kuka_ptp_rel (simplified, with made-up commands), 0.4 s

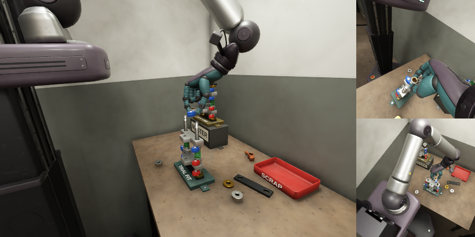R joints -2 58 -26 96 -146 -75 22, 377 -80 242, -25 -15 -96, -51 86 0, 7, tips 15 32 124, 16 63 125, 7 45 63, -10 43 56, -22 42 51. Torso joints 902. Base. Camera 165 -512 372, 33 89 -30, 93 -36 -6

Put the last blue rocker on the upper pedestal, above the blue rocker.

PTP_REL {A1 3.14, A2 1.78, A3 -0.08, A4 -1.36, A5 0.01, A6 0.23, A7 -3.53}
GRIP(0.0)
